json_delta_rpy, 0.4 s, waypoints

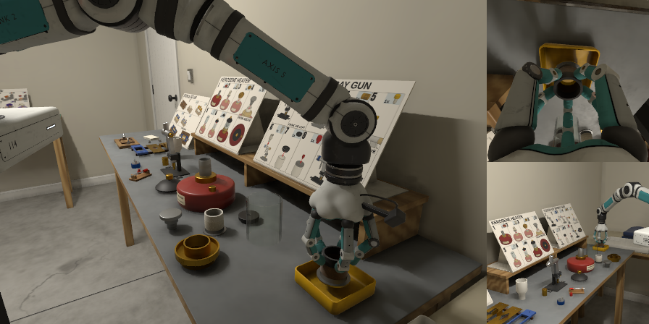R 725 -225 72, -1 0 -100, -84 54 0, 43, tips 0 -30 146, 28 -9 146, 18 24 146, -17 24 146, -27 -9 146. Camera 454 -646 402, 22 93 -30, 97 -23 -1

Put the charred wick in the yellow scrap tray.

{"arm": {"position": {"x": -0.3, "y": 0.0, "z": -20.6}, "rotation": {"roll": 0.0, "pitch": -0.1, "yaw": 0.0}, "grip": 0.18, "thumb": {"thumb_x": 0.0, "thumb_y": 11.9, "thumb_z": -5.2}, "index": {"index_x": -19.0, "index_y": 5.1, "index_z": -9.0}, "middle": {"middle_x": -11.7, "middle_y": -14.9, "middle_z": -8.9}, "ring": {"ring_x": 13.7, "ring_y": -14.2, "ring_z": -9.0}, "little": {"little_x": 16.0, "little_y": 5.8, "little_z": -7.2}}}
